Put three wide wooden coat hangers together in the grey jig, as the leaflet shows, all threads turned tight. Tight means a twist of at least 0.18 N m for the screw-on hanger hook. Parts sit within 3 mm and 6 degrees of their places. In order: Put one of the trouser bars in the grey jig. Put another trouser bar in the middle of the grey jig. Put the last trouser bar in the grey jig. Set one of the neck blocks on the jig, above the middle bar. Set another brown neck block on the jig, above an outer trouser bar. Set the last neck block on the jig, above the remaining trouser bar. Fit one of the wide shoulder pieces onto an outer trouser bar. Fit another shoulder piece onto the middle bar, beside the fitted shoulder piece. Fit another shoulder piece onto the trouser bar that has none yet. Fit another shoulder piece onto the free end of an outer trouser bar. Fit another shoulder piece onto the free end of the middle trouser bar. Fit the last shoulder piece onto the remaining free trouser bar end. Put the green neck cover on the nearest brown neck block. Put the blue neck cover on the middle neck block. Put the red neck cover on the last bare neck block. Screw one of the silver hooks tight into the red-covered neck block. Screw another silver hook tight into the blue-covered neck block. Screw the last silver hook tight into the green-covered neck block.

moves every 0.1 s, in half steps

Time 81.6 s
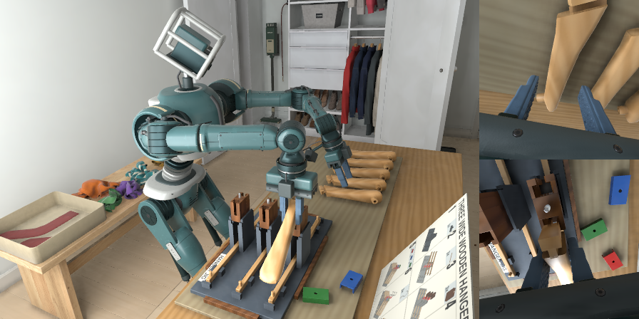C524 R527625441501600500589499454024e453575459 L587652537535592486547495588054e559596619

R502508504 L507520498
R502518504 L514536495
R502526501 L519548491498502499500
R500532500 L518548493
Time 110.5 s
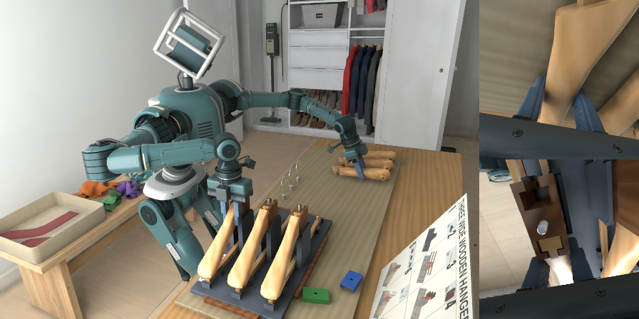C524 R489638462501600499589499454024e415586453 L613666576536592486547495588036e557605649

L500500500500500500464
hold
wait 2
R500502500500500500516
hold
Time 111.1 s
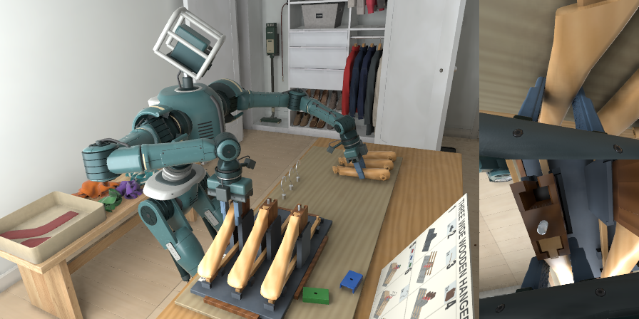C524 R489638462501600499589499454030e415586453 L613666576536592486547495588035e557605649

hold
hold
hold
hold
R500484500e499488502 L500484500
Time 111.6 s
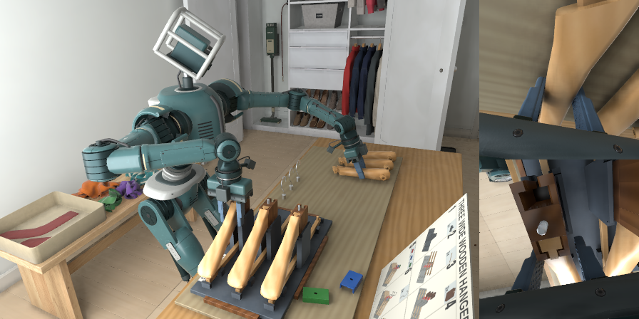C524 R489638462501600499589499454040e415586453 L613666576536592486547495588035e557605649

R500466500 L497466498500498503500
R502448501 L482448487496488512500
R504438505501504498504 L464442471492474524500
R515428516505514494500 L444444454489458539500e510474460
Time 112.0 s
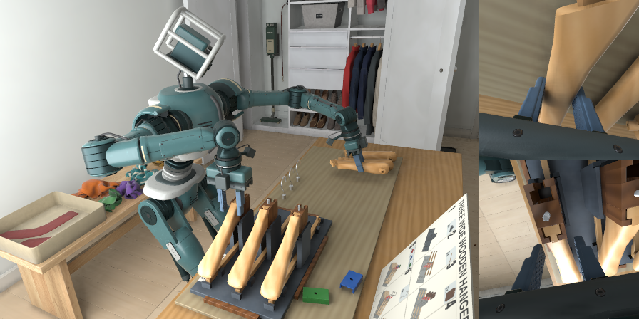C524 R490628462502600499588498453041e415582454 L610657573528595487539502592035e558602647

R526418529511524488500 L430446443486446549500
R539408541515532483500e516464505 L423446439487442555500
R548398550515538479500e520456507 L425444437487442555500
R551396555517542477500e521456508 L427444437486442552500
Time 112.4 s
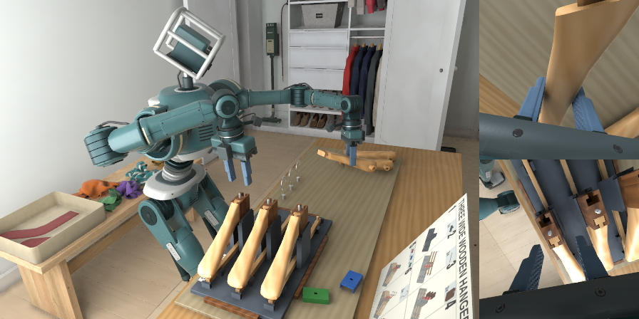C524 R497608470514599507575494434044e419575455 L594645560497598482493518598035e560598636

R553398556518544476500e522458511 L429448438486444549500
R559406561519546474500 L439454445488452543500
R568418570523552472500 L446460452489458539500
R578438580525556469500 L443454446486454542500
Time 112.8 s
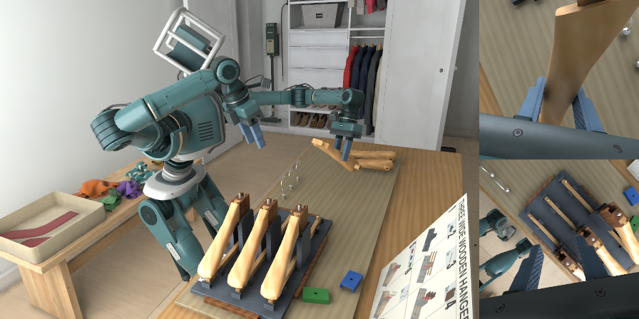C524 R508590482533594512551493414044e424566458 L582636549476592469456518588035e560598631

R584458585525560466500e527460517 L435444437486446549500
R588478587525562466500e533456522 L431440432485442554500
R589490588525562466500e544452528 L433438433484442553500
R588494587525560466500e554444538 L436440435484444553500
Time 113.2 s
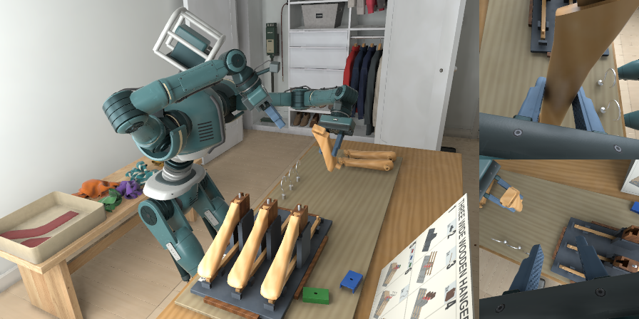C524 R529581503562578506502506400044e432557463 L566623533462574444418500557035e560601632

R583496583525558466500e563438549 L441444439485446551500
R573500569521550471500e564442555 L454456451489456539500
R564508552517538477500 L472468467491470526500
R550514527509522487500 L486484482495484514500
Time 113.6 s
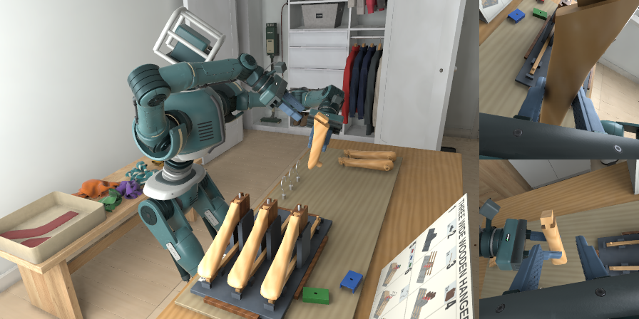C524 R545581518576564492469525408044e446545474 L556613523463556426407478529035e560602634

R536520509504510495500
R518514499
hold
hold
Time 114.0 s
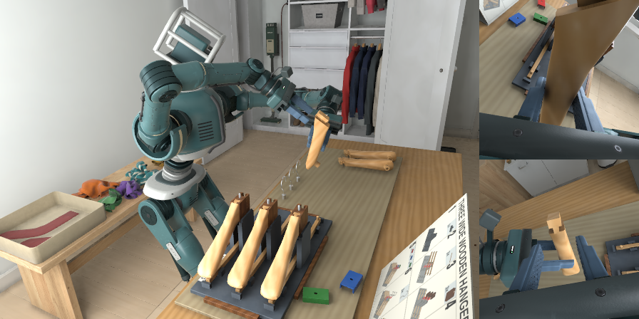C524 R550583519577563489466527410044e451544476 L555612522464555425407476527035e560602634

hold
hold
R512512497500498497500
R525522496501498496500
R539534494
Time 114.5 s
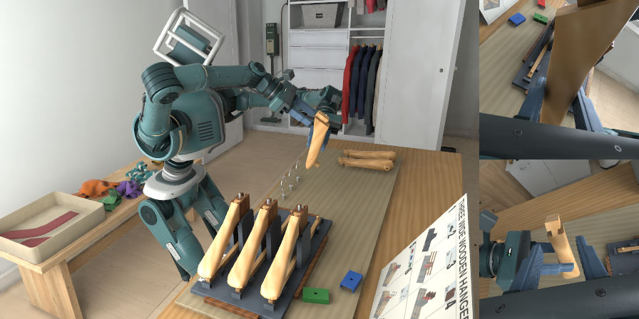C524 R552586519578562490467527410044e453545475 L555612522464555425407476527035e560602634

R546538494
R541534495e531510508
R527522497e520504507
R513510499
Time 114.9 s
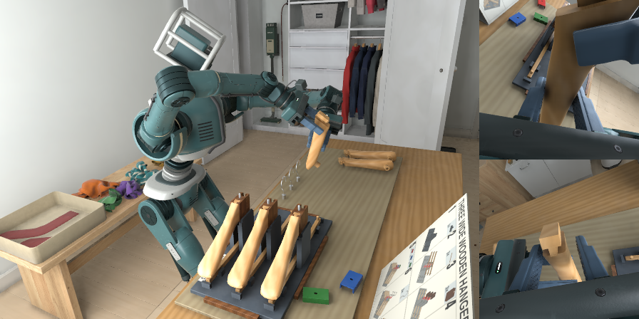C524 R561593518578561490467528410044e459548477 L555612522464555425407476527035e560602634

hold
hold
R500498500500498500460
R500498500500498500460
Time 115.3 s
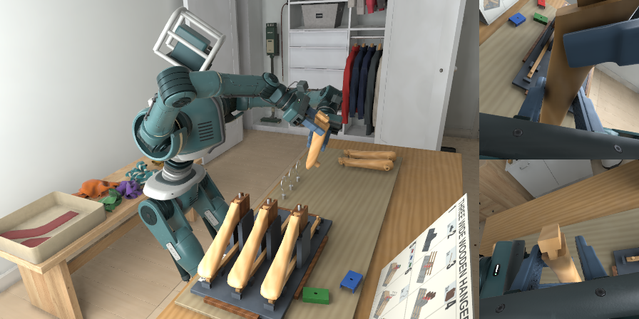C524 R561593518578561491468528409038e460548477 L555612522464555425407476527035e560602634

R498500499500500500462
hold
hold
L502498501
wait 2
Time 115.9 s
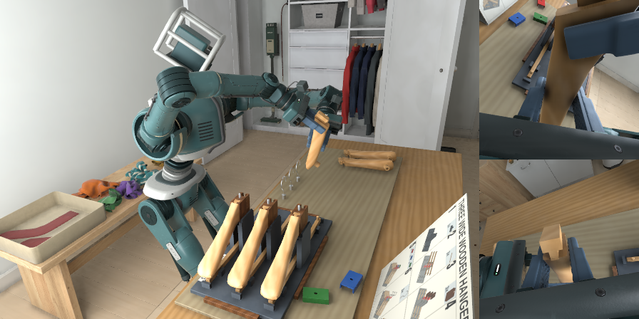C524 R561593518579561491468528409024e460548477 L555612522464555425407476528035e560602634

L502498501499500502523
hold
R500500500
L499502502500500500500
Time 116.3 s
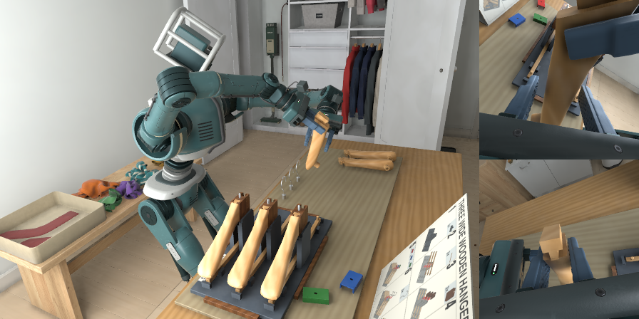C524 R561593517578561491468528409024e460548477 L556612522463555425407476528058e560602634

hold
hold
L498500499
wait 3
L507492510
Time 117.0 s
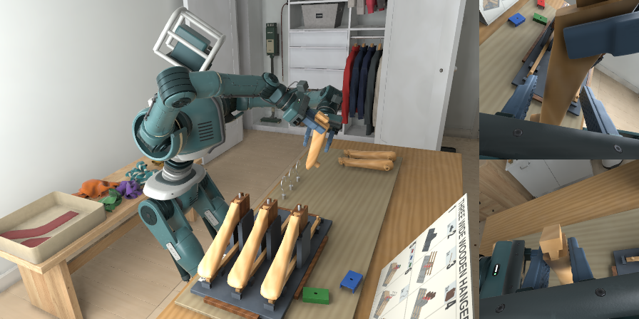C524 R561593518578561491468528409024e460548477 L555612522464555425407476528058e560603634

L512482524
L522468544
R498500499502502501500 L532464561501504496496
R493506485505510504500 L543488574506520482500
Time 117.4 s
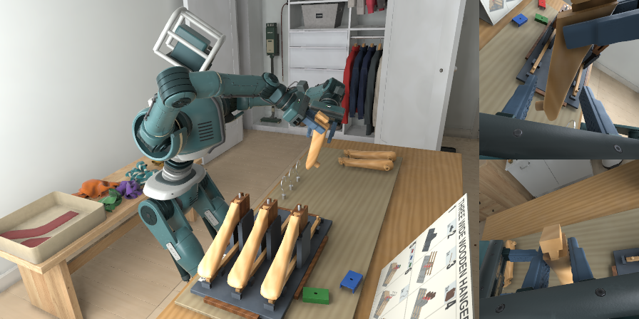C524 R561593517578562491467528410024e460548477 L560606531463555425407477529054e559601640

R489514467511522508500 L552522578511538466500
R480526443523540517500 L559544578513550455500
R471536424529556524500 L562554578514554451500e501482498
R466540418533562527500e496506492 L562558578515556449500
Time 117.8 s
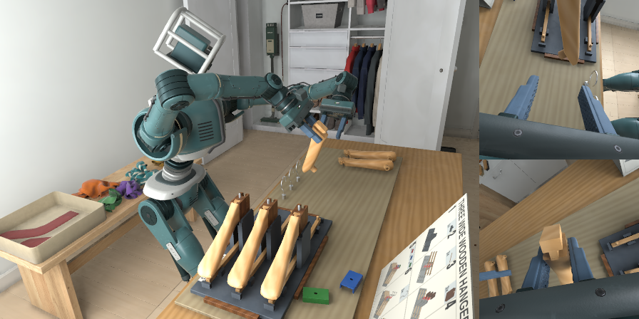C524 R557598506566572481441535427024e459550475 L572614548461573443418500557054e559598641

R465540417534564528500e499508492 L566558579516556447500
R463540416534566528500 L567558577516556447500
R463542416534566528500 L567558577515556449500
R465540419534564528500 L569556578515556449500
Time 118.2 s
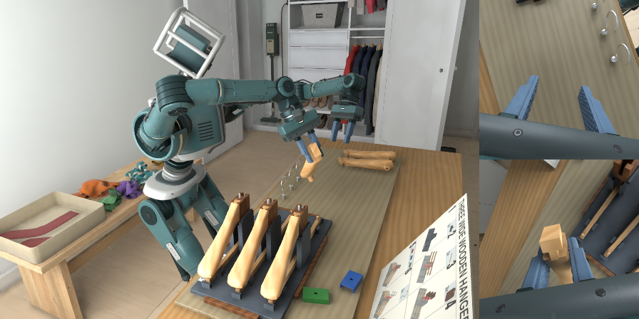C524 R549607488539589476409532474024e459553472 L586626565474591467452518586054e559596643

R464538421534564528500 L570554577515556449500
R463536423534564528500 L570554577515556446500
R465536427533562527500 L571552575514556448500
R472542437528554523500 L573550573515556449500e485502554
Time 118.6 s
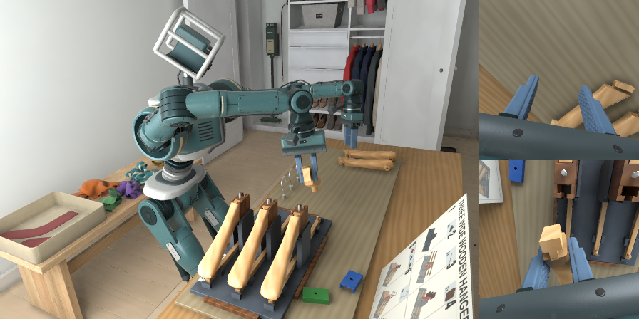C524 R541616471510599490404512526024e461560469 L601637581501598483499517598054e557598651

R478546449521544518500e514530491 L572548571515556449500e481506556
R487542471513526509500 L569544568514554451500e477516558
R494532491 L561542562513548455500e477514555
R499520502 L541538542508532469500
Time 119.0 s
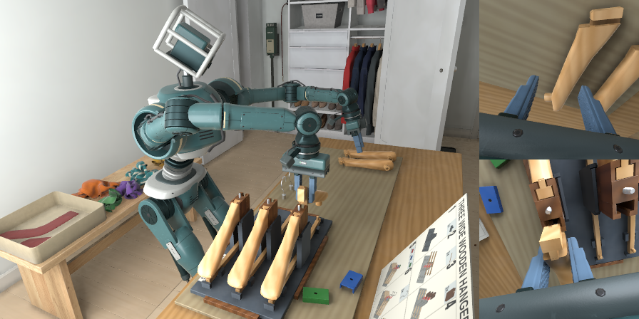C524 R538624464500600500411500547024e464564467 L615646594527595487537502593054e553600662

R500506500500500500500 L520530520503516485500
L508514506
hold
R502500501 L500500500500500500500
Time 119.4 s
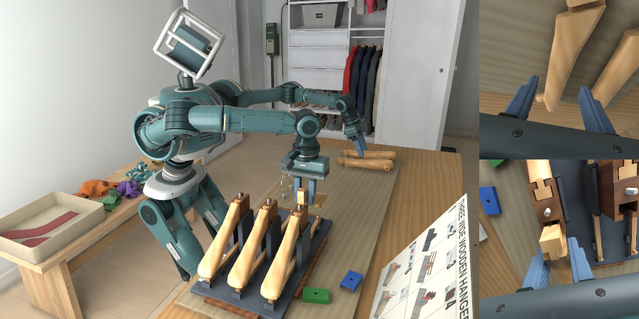C524 R538626464500600500412500547024e464565467 L619651599535593486547495588054e552602665

hold
hold
R500498500
hold
R500496500
hold
R500498500
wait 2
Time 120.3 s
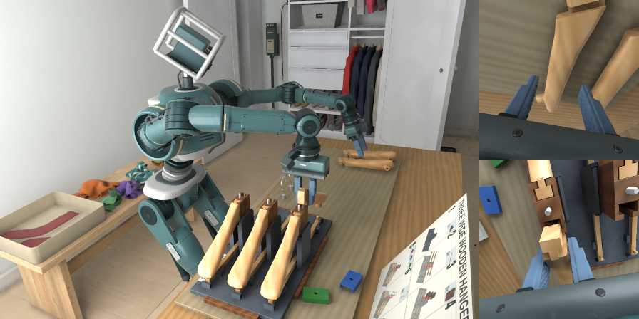C524 R538625464500600499411500546024e464565467 L619651599535593486547495588054e552602665

R500504500 L504508498
R498510499 L508520496
R500518497 L513538492
R500526497 L519548491
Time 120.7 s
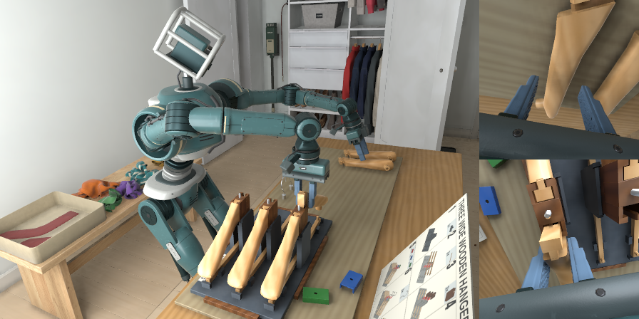C524 R538628464500600499411501546024e464566467 L621657598535593486547495588054e552603663

R498532499500498500500 L518548493
R498534499 L514538495
R500528500 L511528496
R500524500 L508520496
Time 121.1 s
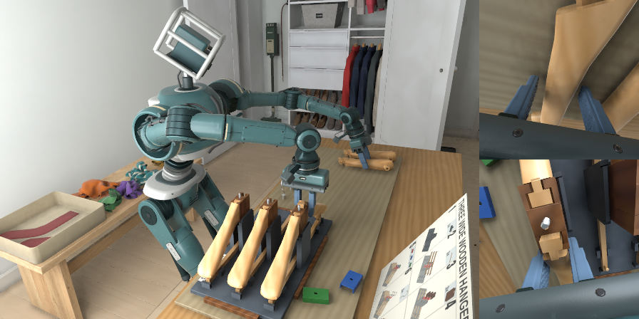C524 R538635464500600499411501546024e464569466 L624665596535593486547495588054e554607659

R500518500 L504510498
R500514500 L500502500
hold
hold
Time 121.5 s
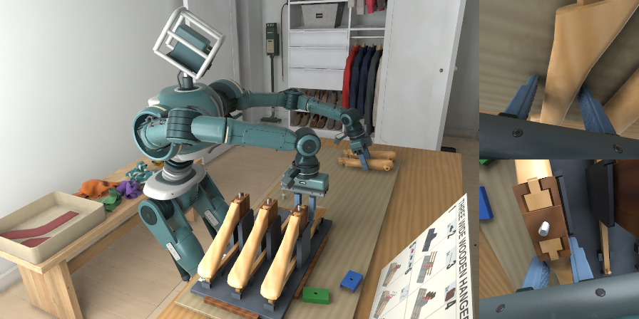C524 R538637463500600499411501546024e464570465 L624666596535593486547495588054e554607659

L500500500498500499460
L500500500498500499460
L502500501500500500460
L502500501500500500460
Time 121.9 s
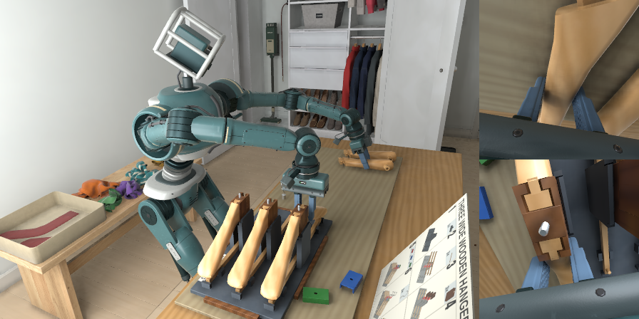C524 R538637463500600499411501546024e464570465 L624666596536592486547495588036e554607659

L500500500
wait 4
R500502500
R500504500
hold
hold
R500504500502500501516
hold
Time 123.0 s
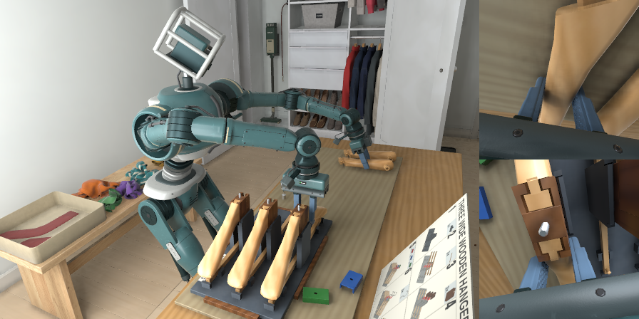C524 R538638464500600500411500546032e465570465 L624666596536592486547495588035e554607659

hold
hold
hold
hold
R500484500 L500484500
